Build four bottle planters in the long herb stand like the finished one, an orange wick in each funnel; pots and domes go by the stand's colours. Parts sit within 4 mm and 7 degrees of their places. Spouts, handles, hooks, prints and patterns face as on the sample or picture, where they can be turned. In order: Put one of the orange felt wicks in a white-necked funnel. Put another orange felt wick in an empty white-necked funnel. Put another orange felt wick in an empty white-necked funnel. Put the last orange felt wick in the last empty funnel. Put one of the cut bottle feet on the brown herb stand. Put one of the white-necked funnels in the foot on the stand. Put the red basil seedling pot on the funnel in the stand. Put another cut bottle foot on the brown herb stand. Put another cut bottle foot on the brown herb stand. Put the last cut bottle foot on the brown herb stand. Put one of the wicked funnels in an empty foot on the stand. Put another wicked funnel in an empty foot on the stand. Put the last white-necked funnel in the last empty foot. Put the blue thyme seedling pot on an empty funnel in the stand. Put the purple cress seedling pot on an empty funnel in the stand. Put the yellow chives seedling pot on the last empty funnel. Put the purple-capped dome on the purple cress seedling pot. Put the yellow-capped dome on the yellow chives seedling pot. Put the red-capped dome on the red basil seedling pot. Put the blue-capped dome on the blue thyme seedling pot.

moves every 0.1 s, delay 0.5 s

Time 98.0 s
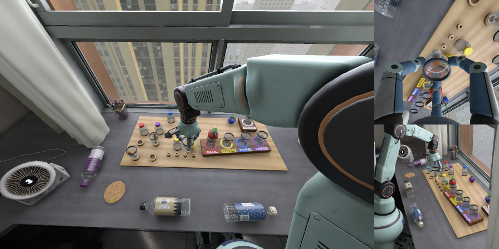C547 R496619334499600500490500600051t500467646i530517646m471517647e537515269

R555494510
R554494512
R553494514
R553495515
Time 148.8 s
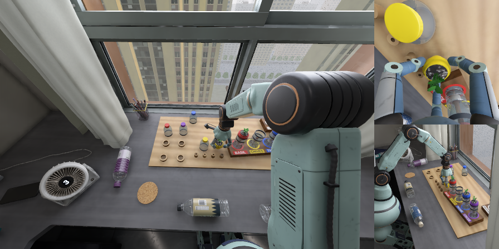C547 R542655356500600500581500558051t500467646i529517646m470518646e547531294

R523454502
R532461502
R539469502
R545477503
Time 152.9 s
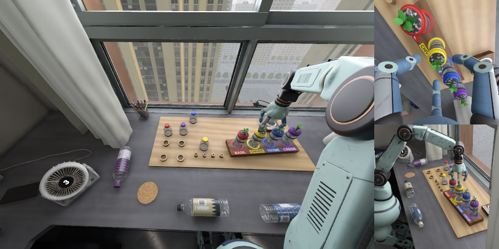C547 R595618361500600500581500558072t500456646i538522646m462522646e565525285

R450516514
R451516514
R451516513
R450517513
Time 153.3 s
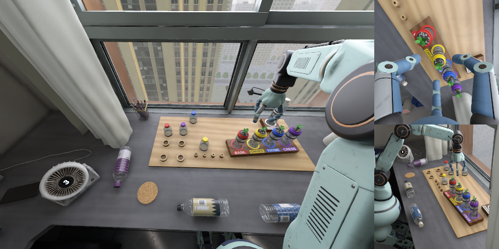C547 R582606364501600500581500558072t500456646i538522646m462522646e560523283

R450516514501500501500
R450516514
R451516513
R451516513
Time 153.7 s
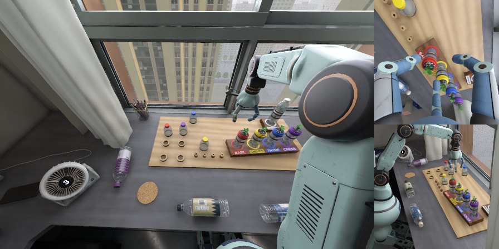C547 R561613370501600499581500558072t500456646i538522646m462522646e553525287

R451516513
R450516513
R450517514
R452518514
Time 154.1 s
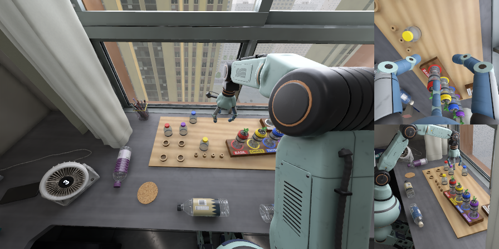C547 R538620375500600500581500558072t500456646i538522646m462522646e546530293

R452519513
R456519511
R462520510
R474517507
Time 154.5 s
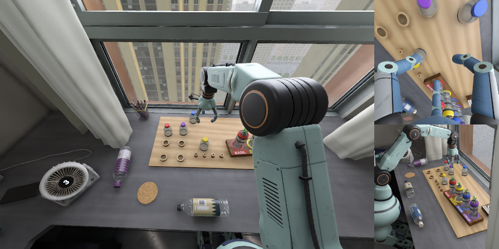C547 R517627381500600500581500558072t500456647i538522646m462522646e536539300

R485514504
R494507502
R499502501
hold
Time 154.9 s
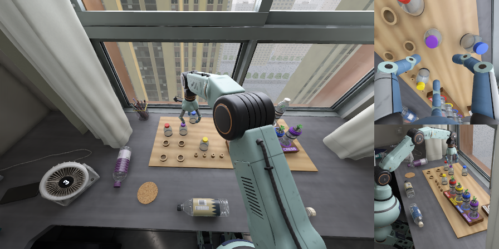C547 R496635386500600500581500558072t500456647i538522646m462522646e526551307

hold
hold
R499505499
R499512498
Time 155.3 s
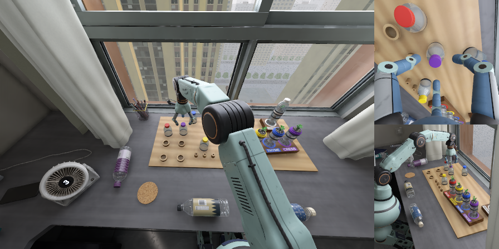C547 R488641388500600500581500558072t500456646i538522646m462522646e521559310

R499521498
R500528499
R500532500
R500531500
R500523500
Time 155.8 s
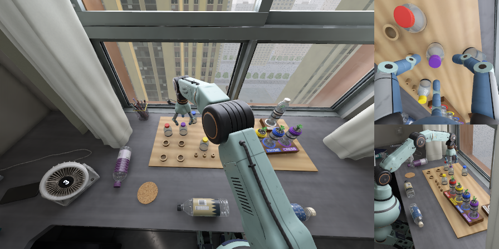C547 R488641388500600500581500558072t500456647i538522646m462522646e521559310

R500515500
R500507500
R500503500
hold
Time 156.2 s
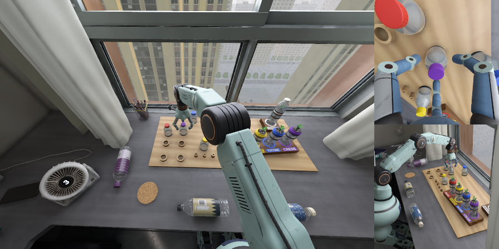C547 R488653387500600500581500558072t500456646i538522646m462522646e521562311

hold
Rt500506500i495497500m505497500
Rt500512500i490494500m510494500
Rt500512500i490494500m510494500
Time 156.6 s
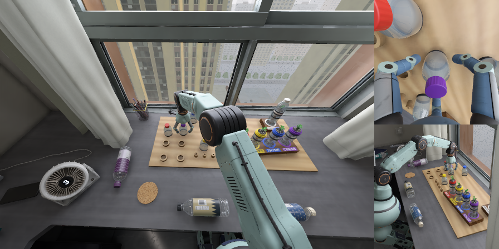C547 R488660387500600500581500558072t500456647i538522646m462522646e520566312

Rt500502500i497498500m503498500
Rt500504499i494497499m506497499
hold
R500499500t500506499i494496499m507497499
R500493500
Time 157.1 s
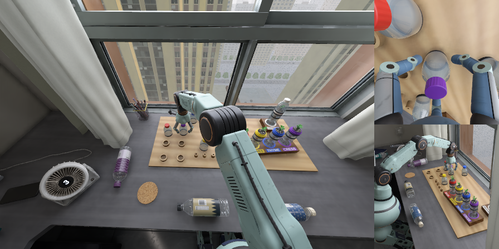C547 R488660387500600500581500558067t500459647i536521646m464521646e520566313

R501484500t500504499i494497498
R507473500m505496498
R516464500
R528463500
R538466501
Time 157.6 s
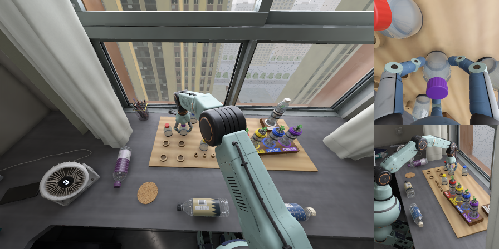C547 R488660387500600500581500558052t500467646i529517647m470517647e520566312

R546472501
R549478500
R551482499
R551485498
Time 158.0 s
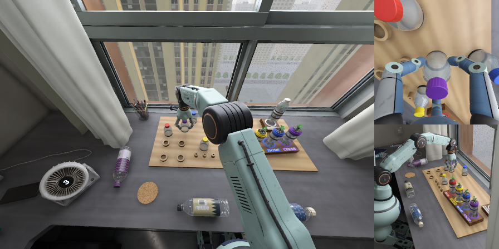C547 R491649387500600500581500558051t500467647i529517646m470517646e523559310

R553486498
R553486497
R552486496
R552486495
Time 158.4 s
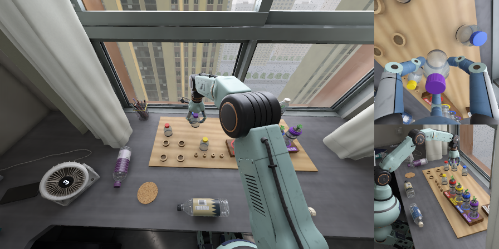C547 R510637388500600500581500558051t500466647i528517646m470517646e533549307

R551486495i496497500
R552486495
R552486494
R552486493
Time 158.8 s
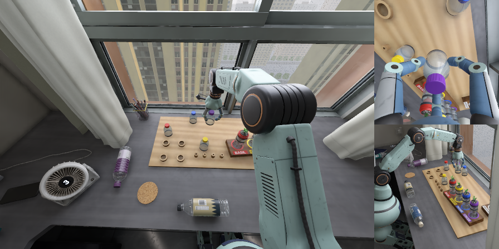C547 R532630387499600500581500558051t500466647i528517646m470517646e543543304

R552486492
R552486491
R550486491
R551486490
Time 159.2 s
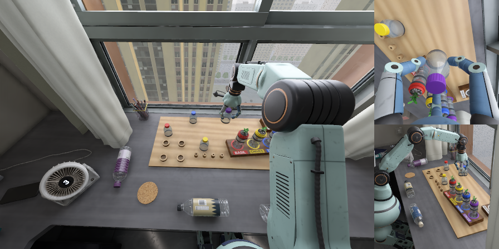C547 R555624385499600500581500558051t500466647i529516647m470517646e552539301

R551487489
R551486489
R551486488
R551486487
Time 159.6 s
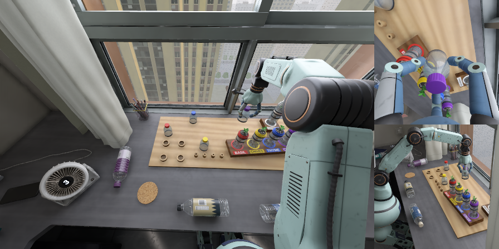C547 R578618382499600500581500558051t500466647i529516647m470517646e561537299

R550487487
R550488486
R551492485
R550496485
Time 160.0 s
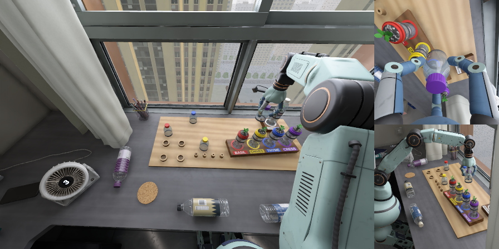C547 R600612378499600500581500558051t500466647i529516647m470517646e570538297

R546504486
R539511487
R526514491
R514513496
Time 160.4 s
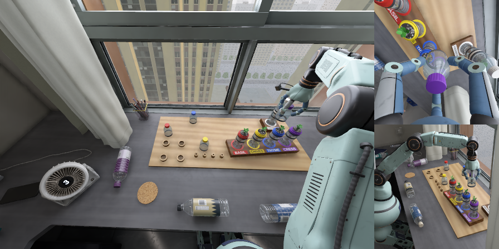C547 R622606373499600500581500558051t500466647i529516647m470517646e581541296

R506508498
hold
Ri495497498m504496499
R499500501
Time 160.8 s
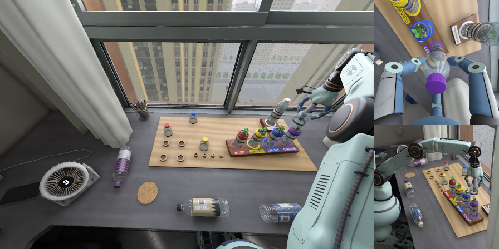C547 R640607368499600500581500558051t500466647i529516647m470517646e591548296

R499501501
R499506500
R499512500
R499518500
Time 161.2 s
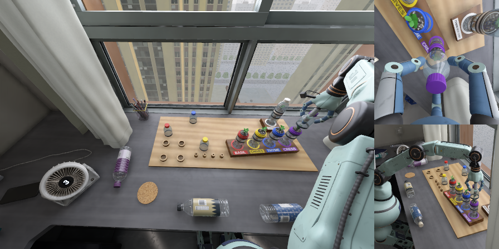C547 R646611366500600500581500558051t500466647i529516647m470517646e594550296

R500522501
R500519500
R500513500
R500507500
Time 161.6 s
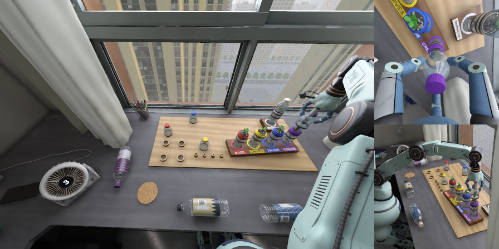C547 R646612366500600500581500558051t500466647i528516646m470516646e593550296

hold
hold
hold
R500501500t500504499i497498499m504497499
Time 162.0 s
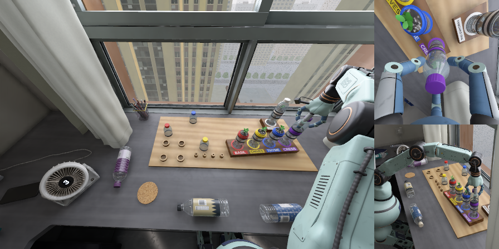C547 R645620366500600500581500558051t500466647i528516646m470516646e593550296

Rt500501500i499499500m502499500
R500501500t500499500i501500500m499500500
R500500500t500497500i502501500m497501500
R500494500t500495500i504502500m495502500
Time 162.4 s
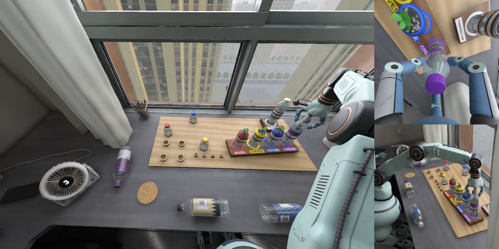C547 R645622366500600500581500558051t500466647i528516646m470516646e593550297

R500484500t500490500i509505500m492505500
R499470500t500493500m494504500
R496460499m497503500
R487456499
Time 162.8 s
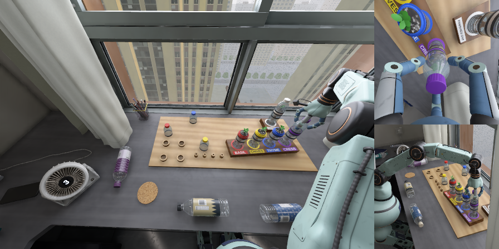C547 R645622366500600500581500558053t500465647i529517647m469517647e593550297

R477459499m500501500
R463472498
R452488498
R447500498
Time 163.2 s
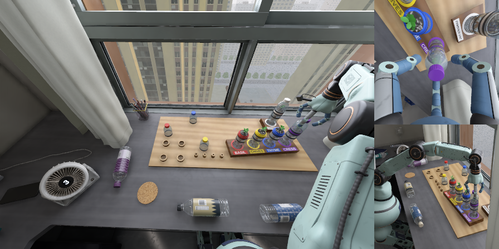C547 R645613366500600500581500558070t500457647i537521647m462521647e593549296

R446508498
R446511498
R446510498
R446510497
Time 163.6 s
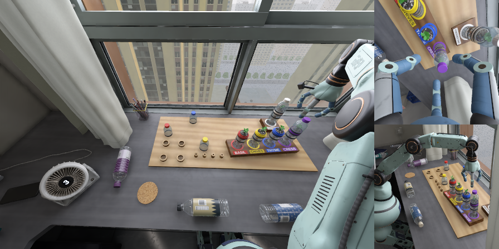C547 R636599365500600500581500558071t500456647i538522647m462522647e586541293

R447510497
R446511498
R447511498
R446510498
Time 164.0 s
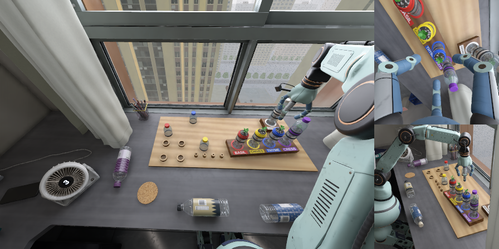C547 R609602364500600500581500558071t500456647i538522647m462522647e572529287

R446510498
R446511498
R447510498
R447511498
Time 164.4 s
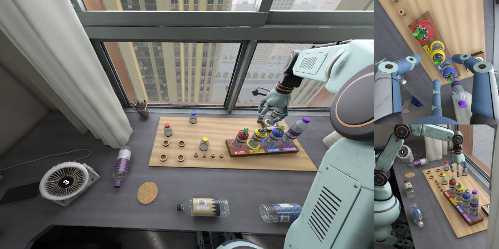C547 R586607362500600500581499558071t500456647i538522647m462522647e562523282

R448513497
R448519498
R450524498
R456530499
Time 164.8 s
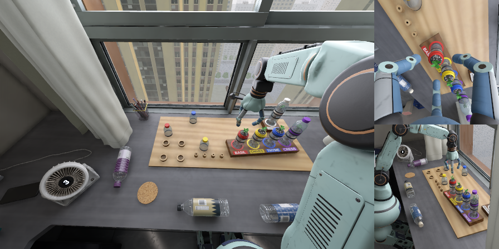C547 R563611361501600500581499558071t500456647i538522647m462522647e554520279

R461535499
R469538499
R476537499
R485530499
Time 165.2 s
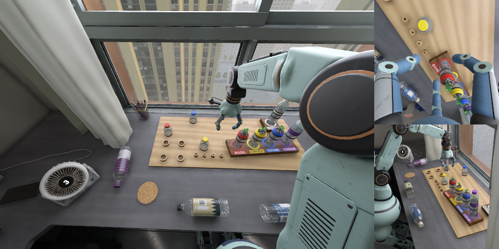C547 R540618360501600500581500558071t500456647i538522647m462522647e548520280

R492520499
R497510500
R500503500
hold
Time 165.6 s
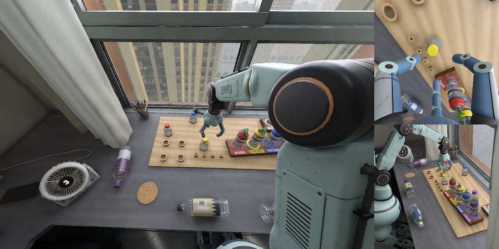C547 R524633359501600500581500558071t500456647i538522647m462522647e542525285

hold
R500505500
R500512499
R500521499
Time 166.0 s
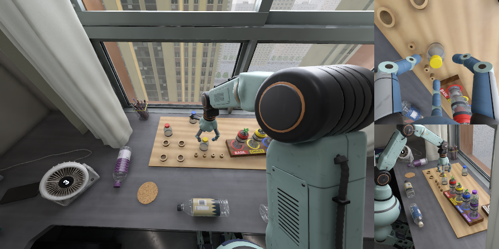C547 R521641358500600500581500558071t500456647i538522647m462522647e539528289

R500527500
R500531500
R500530500
R500523500
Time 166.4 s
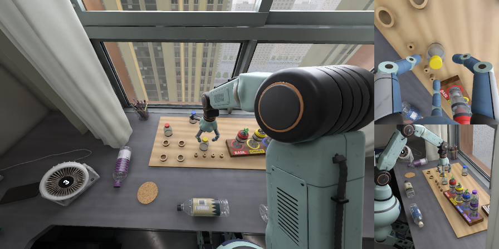C547 R521642358500600500581500558071t500456647i538522647m462522647e539528290

R500515500
R500507500
hold
hold
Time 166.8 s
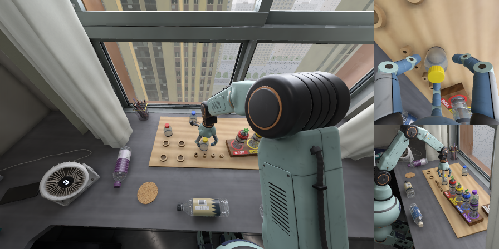C547 R521653358500600500582500558071t500456647i538522647m462522647e538533295

hold
Rt500512500i490494500m510494500
hold
Rt500508500i493496500m507496500
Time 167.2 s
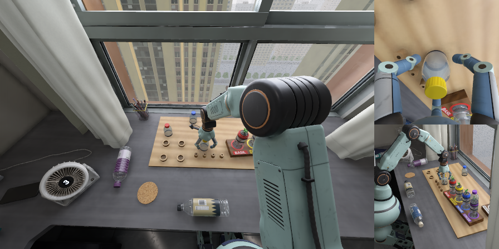C547 R521660358500600500582500558071t500456647i538522647m462522647e537536298

Rt500504499i494497499m506497499
Rt500504498i494497498m506497498
Rt500505498i493496498m507496498
R500497500t500505499
R500490500
R500479500
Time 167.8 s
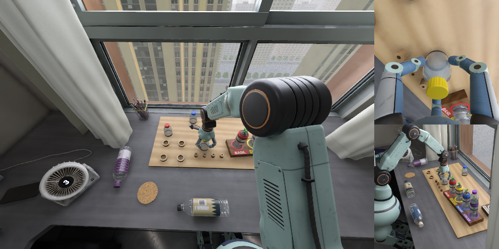C547 R521660358500600500582500558053t500466647i531517647m470517647e537536298

R500467500
R501459500
R502452500
R506450500
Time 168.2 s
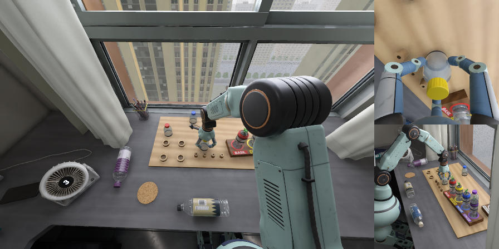C547 R521659358500600500582500558051t500467646i530517646m471517646e537536298

R512451500
R519453501
R525455501
R533461501
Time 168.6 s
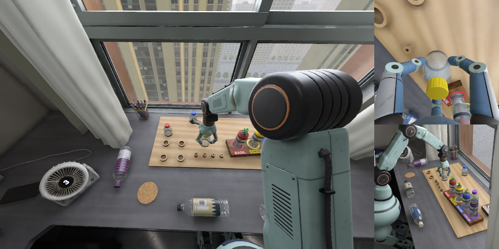C547 R521646358500600500581500558051t500467646i530517646m471517646e539530292

R540468501
R545476501
R549483501
R550488501
